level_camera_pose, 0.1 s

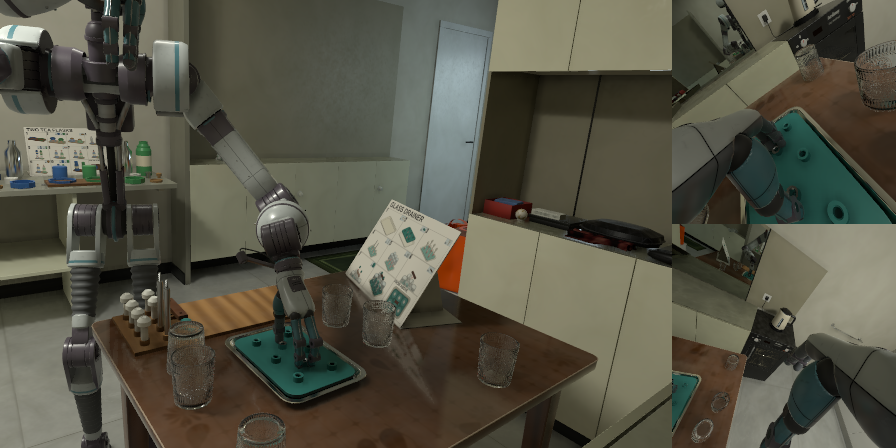R -366 -48 882, 0 100 0, 30 0 -95, 119, tips 21 -14 152, 30 130 154, 6 130 155. L -65 536 980, -1 100 -2, -55 1 84, 96, tips 21 -1 153, 31 -113 155, 5 -121 154. Base. Camera 572, 2 24 97, 100 -7 0
R409488470500600500530500405119t500500500i500500500m500500500 L484634495499600498445501584096t500500500i500500500m500500500 B500500500

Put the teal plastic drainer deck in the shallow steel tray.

L484634495498600499445500584097t500501500i500499500m501499500
